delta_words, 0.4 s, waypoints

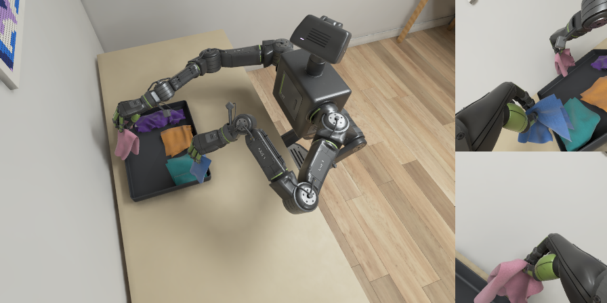R -410 873 640, -53 79 -30, -70 -61 -38, 1, tips 16 35 126, 22 50 125, 4 52 126, -12 47 122, -27 49 110. L -105 856 516, -34 94 -7, 91 35 22, 1, tips 16 -40 122, 22 -55 125, 4 -56 125, -13 -50 122, -27 -53 110. Base. Camera 1835, 0 85 52, 100 0 0

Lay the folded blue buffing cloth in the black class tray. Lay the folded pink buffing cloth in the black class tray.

R right 2 down 33 away 3 tipnear 1 cw 6 tipleft 3 close 1t501525491i498490496m501492496r500500499l500500500 L right 0 close 1t501489496i499508497m500504498r500500500l500499500 B500500500
